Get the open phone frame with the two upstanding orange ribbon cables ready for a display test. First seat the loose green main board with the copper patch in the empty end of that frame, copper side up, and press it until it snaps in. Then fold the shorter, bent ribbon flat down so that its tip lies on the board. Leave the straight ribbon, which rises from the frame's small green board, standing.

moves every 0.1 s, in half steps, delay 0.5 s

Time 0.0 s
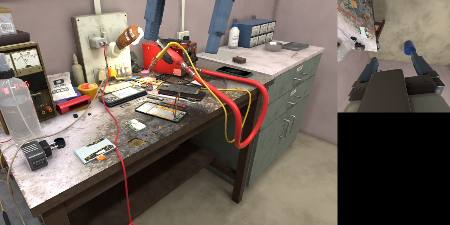C528 R504518344479596482586509450094e539472350

hold
R499502506503496503500
R498502517509492508500
R498506533516484516500
R497508544522476521500
R496516558529468523500
R496522568538462523500
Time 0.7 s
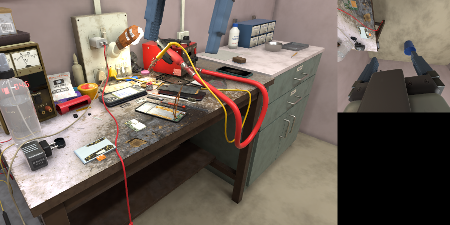C528 R504518344479596482587510451094e539472350

R497528575543454524500
R497534578548448520500
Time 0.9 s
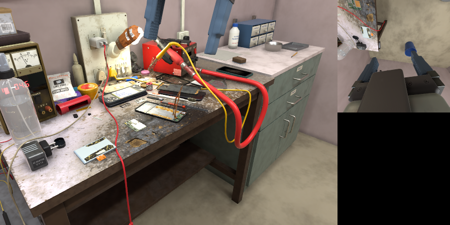C528 R504518347475596486588517456094e541472350

R497542575547446513500
R499546571546446506500
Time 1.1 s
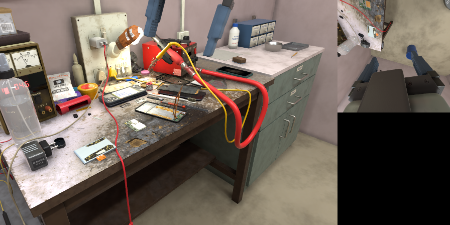C528 R503520353468595492591528468094e544474352

R499554568545444501500
R500560565544442497500
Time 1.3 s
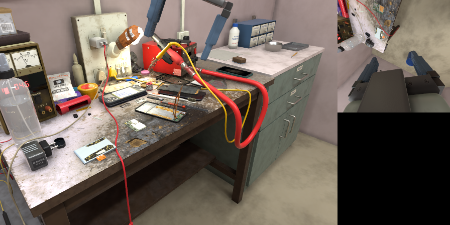C528 R503523361461592501591539488094e548478354

R502564558539442491500
R502566556537444488500
